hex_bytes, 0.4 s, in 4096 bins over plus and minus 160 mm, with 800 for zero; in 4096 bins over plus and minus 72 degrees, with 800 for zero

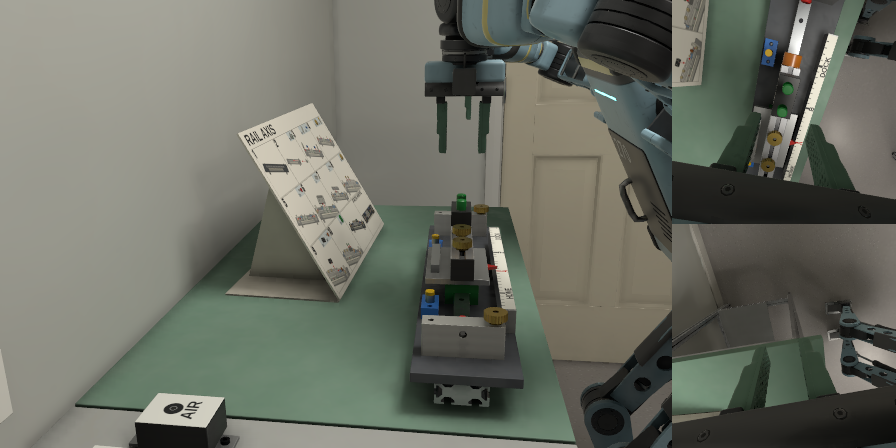R 334 201 1582, 0 100 0, 99 0 -12, 30. L 183 167 967, 0 100 1, 98 0 -17, 46. Base. Camera 1268, -1 28 96, 100 3 0

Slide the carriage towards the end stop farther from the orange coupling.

800800800800800800BA28038037E0800800800954800800800
